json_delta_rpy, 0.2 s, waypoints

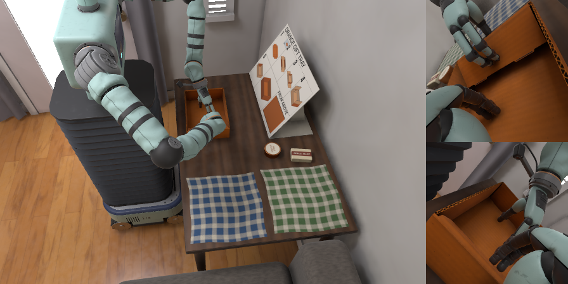R 367 -147 41, 0 9 -100, 4 100 9, 34, tips 13 18 104, 18 63 105, 4 65 105. L 372 -14 14, 1 -1 -100, -47 88 -1, 71, tips 13 2 105, 18 -79 106, 3 -83 105. Base. Camera 290 -987 1063, 7 60 -79, 99 -13 -1

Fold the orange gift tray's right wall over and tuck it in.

{"right": {"position": {"x": -0.2, "y": -1.9, "z": -8.1}, "rotation": {"roll": -3.4, "pitch": 0.2, "yaw": 0.0}, "grip": 0.37, "thumb": {"thumb_x": -0.1, "thumb_y": 2.7, "thumb_z": -0.3}, "index": {"index_x": -0.1, "index_y": -1.6, "index_z": 0.2}, "middle": {"middle_x": 0.0, "middle_y": -0.8, "middle_z": 0.0}}, "left": {"position": {"x": -0.3, "y": 0.7, "z": -4.6}, "rotation": {"roll": 0.2, "pitch": 0.2, "yaw": 0.0}, "grip": 0.85, "thumb": {"thumb_x": 0.0, "thumb_y": -2.0, "thumb_z": 0.0}, "index": {"index_x": 0.0, "index_y": -0.9, "index_z": 0.1}, "middle": {"middle_x": 0.0, "middle_y": 0.9, "middle_z": 0.1}}, "base": {"forward": -0.1, "left": 0.0, "turn_left": 0.0}}
